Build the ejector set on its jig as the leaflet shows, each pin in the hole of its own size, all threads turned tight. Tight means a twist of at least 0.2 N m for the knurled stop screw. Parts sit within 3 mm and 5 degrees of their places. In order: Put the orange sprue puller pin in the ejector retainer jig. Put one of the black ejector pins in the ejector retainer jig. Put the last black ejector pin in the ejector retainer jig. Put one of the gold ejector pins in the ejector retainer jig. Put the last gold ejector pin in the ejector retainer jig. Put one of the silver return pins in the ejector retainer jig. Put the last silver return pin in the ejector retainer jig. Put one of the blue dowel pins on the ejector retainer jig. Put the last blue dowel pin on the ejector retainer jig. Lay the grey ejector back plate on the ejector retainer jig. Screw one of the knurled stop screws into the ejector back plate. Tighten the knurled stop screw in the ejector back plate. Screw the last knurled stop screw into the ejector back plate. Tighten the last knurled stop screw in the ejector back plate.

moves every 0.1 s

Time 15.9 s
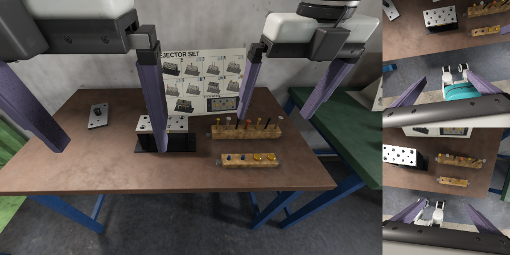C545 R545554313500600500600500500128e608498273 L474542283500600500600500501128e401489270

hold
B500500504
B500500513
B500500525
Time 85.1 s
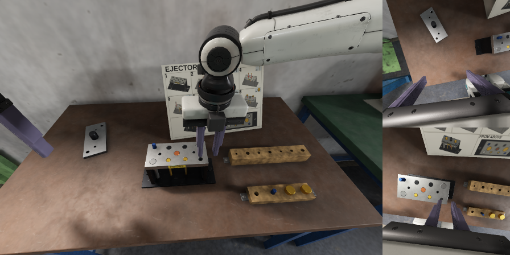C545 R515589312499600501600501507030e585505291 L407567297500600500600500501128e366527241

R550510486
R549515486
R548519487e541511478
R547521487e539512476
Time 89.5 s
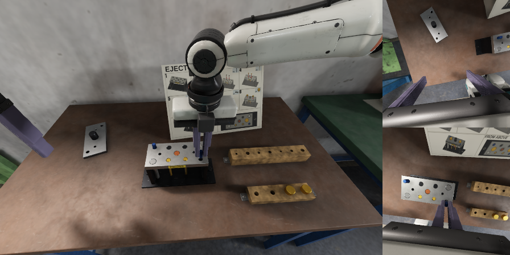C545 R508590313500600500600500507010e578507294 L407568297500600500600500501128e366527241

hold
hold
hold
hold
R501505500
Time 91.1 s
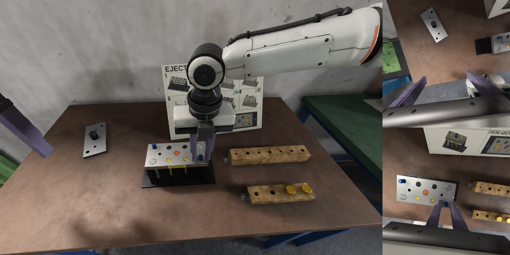C545 R508595313500600500600500507027e578509295 L407567297500600500600500501128e366527241

hold
R501498500 L500501501500499500460
R501490500500497500500 L499504507500495500460
R504482499500492500500 L498508513500489500460
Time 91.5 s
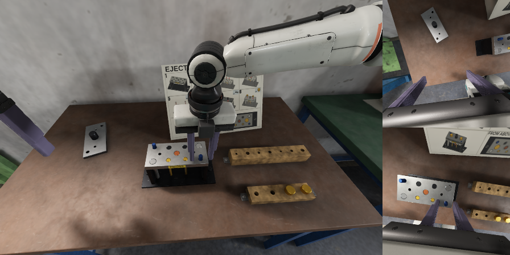C545 R508593313500600500600500509042e579509295 L407568299500600500600500504128e366527241

R518484497500488500500 L498511518500485500500
R533492494500485500500 L498513521500483500500
R543500492500484500500e541502485 L498514522501481500460
R548506490500483500500e545505481 L498514522501481500466
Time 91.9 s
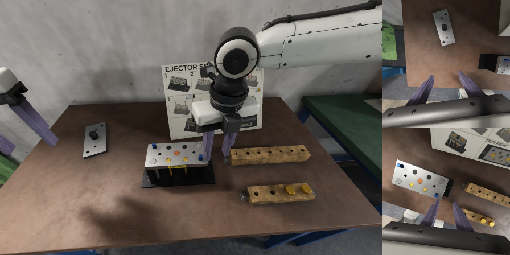C545 R521589311500600500595500530042e592508290 L406574307500600499595500530071e367526246

R550510489500482500500e545510478 L497514522501481500500
R550513490499482499500e544514476 L497514523500481500500e505495513
R550515491499483499500e541517474 L497513523500482501500
R550516490500483499500e540516469 L497513522501482501500
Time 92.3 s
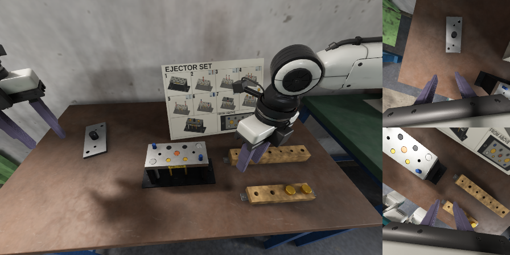C545 R540594307499600500585500552042e612514279 L405579316500600499585500553056e370524252

R550515489500482499500e537517466 L497514522501481500500
R548514490500482499500e534518464 L497514522501481500500
R547516491499483499500e530518463 L497514522501482500500
R545516491499484499500e525517463 L497513522501482500500
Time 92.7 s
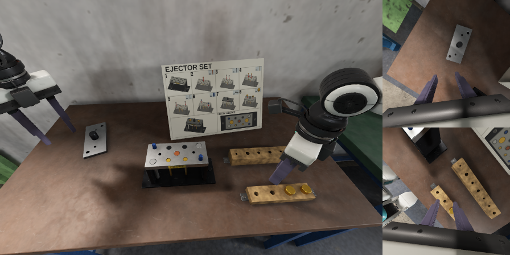C545 R564602302500600500566500575042e627522262 L403586327500600500563500577056e373524259

R537516493500487499500 L497513522500481500500
R528516495500490499500 L497514522500481500500
R517514497500494499500 L497515523501481500500
R508511499 L497514523501482501500
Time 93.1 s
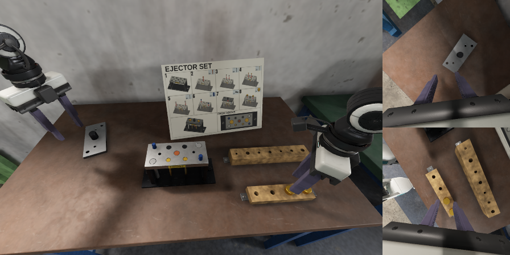C545 R577608300500600500553500585042e634528251 L402592337500600499538500592056e377525266

R502506499500499500500 L497513522501482501500
L497514522501481500500
R500500500 L497514522501481500500
L498514523501482500500
